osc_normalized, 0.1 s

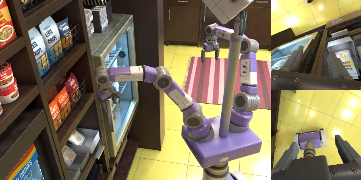R 484 -173 467, 0 0 -100, 0 -100 0, 94. L 136 618 518, 20 -10 -97, -41 90 -18, 61. Camera -1139 789 1437, 81 -20 -55, -28 -96 -6

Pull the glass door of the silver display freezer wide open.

[0.000, 0.000, 0.000, 0.000, 0.000, 0.000, -1.00, 0.093, -0.004, -0.043, 0.019, 0.057, 0.102, -0.22]
